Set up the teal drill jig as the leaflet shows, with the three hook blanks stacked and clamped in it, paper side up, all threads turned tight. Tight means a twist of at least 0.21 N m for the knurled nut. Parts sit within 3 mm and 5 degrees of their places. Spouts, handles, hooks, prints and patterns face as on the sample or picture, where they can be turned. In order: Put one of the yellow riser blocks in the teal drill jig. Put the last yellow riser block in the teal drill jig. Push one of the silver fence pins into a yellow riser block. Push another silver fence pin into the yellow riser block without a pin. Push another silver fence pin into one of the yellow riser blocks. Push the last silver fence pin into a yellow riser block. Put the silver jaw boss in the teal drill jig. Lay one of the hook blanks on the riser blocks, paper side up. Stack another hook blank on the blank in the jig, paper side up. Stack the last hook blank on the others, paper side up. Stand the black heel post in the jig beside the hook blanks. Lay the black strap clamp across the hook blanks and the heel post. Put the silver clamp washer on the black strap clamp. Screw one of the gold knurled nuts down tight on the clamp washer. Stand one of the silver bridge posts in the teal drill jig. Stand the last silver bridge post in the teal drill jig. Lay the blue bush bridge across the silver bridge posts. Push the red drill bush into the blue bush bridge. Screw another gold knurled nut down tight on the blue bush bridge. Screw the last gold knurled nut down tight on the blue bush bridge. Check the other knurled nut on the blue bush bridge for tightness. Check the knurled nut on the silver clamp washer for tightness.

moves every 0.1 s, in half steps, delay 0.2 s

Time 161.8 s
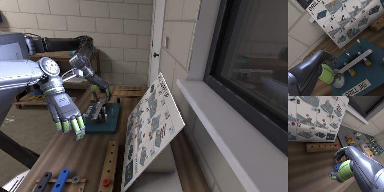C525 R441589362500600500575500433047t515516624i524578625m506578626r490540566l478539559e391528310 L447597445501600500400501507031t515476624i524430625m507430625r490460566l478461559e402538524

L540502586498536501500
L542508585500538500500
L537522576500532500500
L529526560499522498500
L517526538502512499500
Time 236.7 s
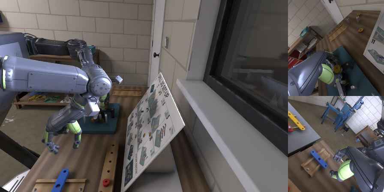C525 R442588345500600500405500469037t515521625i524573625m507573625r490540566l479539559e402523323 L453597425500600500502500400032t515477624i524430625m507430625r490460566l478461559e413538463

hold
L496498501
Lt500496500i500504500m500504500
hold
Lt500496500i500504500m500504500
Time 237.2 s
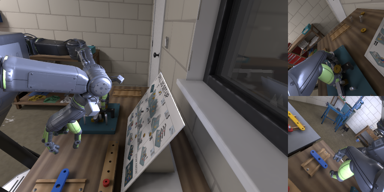C525 R442588345500600500405500469037t515521625i524573625m507573625r490540566l479539559e402523323 L453597425500600500505500400030t515476624i524431625m507431625r490460566l478461559e413538462

Lt500497500i500499500m500499500
Lt499500500i500501500m500501500
Lt500494499i499504499m499504499r500500499l501500499
Lt501487496i499507498m499508497r500500497l501500497
Lt501484496i499508498m499509497
L496498501500508500500t501486496m500508497r500500497l500500497
L496498501500530500500t501485496i499508498r500500497
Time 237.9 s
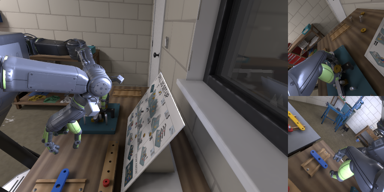C525 R442588345500600500405500469037t515521625i524573625m507573625r490540566l479539559e402523323 L453597425500600500505500400023t515471624i524434625m506434625r490460564l479460557e413538463

L497498503498556501500m500508497l500500498
L499498503498582501500i499509498r500500497l501499498e509500558
L499498503500600500500
L498498501500606500500i499508498r500499497l500499498
L498498501500608500500
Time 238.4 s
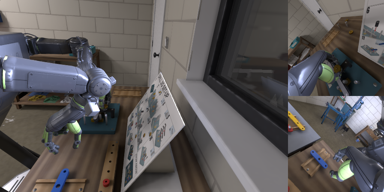C525 R442588345500600500405500469037t515521625i524573625m507573625r490540566l479539559e402523323 L452597425499600500457499410022t515471624i524434625m506434625r490460559l479460554e414537475

L498498501498608501500
L496498501498608501500r499499499l500499499
L496498501500608500500
L496498499500606500500
L496500499498604501500m500508498r500499499l500500499e476504574
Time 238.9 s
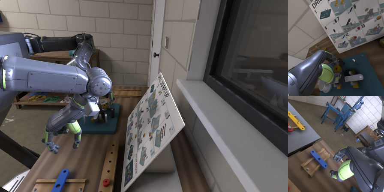C525 R442588345500600500405500469037t515521625i524573625m507573625r490540566l479539559e403523323 L453597425499600500403499478022t515471624i524435625m506434625r490459557l478459552e413534495

L496498499498598501500
L496498499498586501500
L497500499498576501500
L497500499497572499500
L497498499499570498500
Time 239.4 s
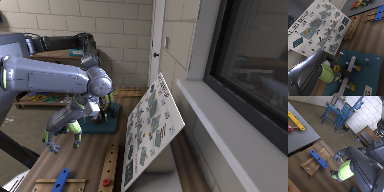C525 R443588345500600500405500469037t515521625i524573625m507573625r490540566l479539559e402524323 L452597425499600501427499569022t515471624i524435625m506434625r490458556l478458551e407535513

L497500499499570498500
L497500499500572500500t501486496i499506499m500506498r500499500
L498500501500580500500
L498500501500590500500i499505499
L497500499502598499500t500486496
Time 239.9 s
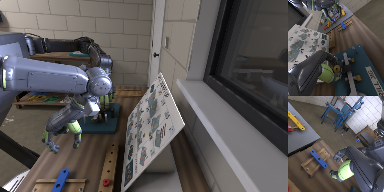C525 R442588345500600500405500469037t515521625i524573625m507573625r490540566l479539559e402523323 L453597425500600500485500599022t515472624i524436625m506435625r490457556l478458551e409544510

L497500499503604501500t499487496m501505498
L496500499501596502500m501504498
L496500499500574500500
L496498499502546499500t499486496
L496498501502522499500t499484496i498506498m500505499
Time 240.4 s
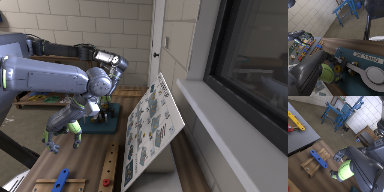C525 R443588345500600500405500469037t515521625i524573625m507573625r490540566l479539559e402524323 L453597425500600499565501576022t516473624i524435625m507435625r490457556l478458551e414548487

hold
Lt499483495
Lt498484496
Lt499493498i500503499m500503499
L496500499502498499500t500501500i501500500m500499500e502490495
L496500499502496499500t500502500i500498500m500498500e503490497
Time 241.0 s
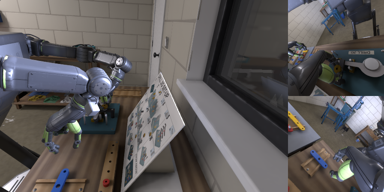C525 R442588345500600500405500469037t515521625i524573625m507573625r490540566l479539559e402523323 L453597425500600499575500566022t516472624i523435625m507435625r490457556l478458551e414548483

L496498501502496499500t500503500i499496500m500496500
L497498503502482499500
L497496503502462499500i500498500
L496496506500436500500
L496496506500412500500
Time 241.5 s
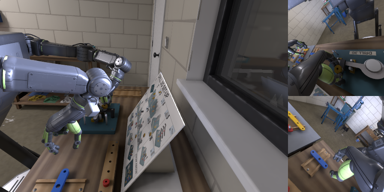C525 R442588345500600500405500469037t515521625i524573625m507573625r490540566l479539559e402523323 L453597425501600500571500571030t516477624i523432625m507432625r490457556l478458551e414547486

L497496503500402500500t500499500e478492590
L496494501497404499500t499499500m500499500r500500503l500501501e478472577
L498494501497412499500i500499500r500500504l501502505e481454557
L498496501497420499500r500504505l501501504
L497496499498426501500r500502505l501501506
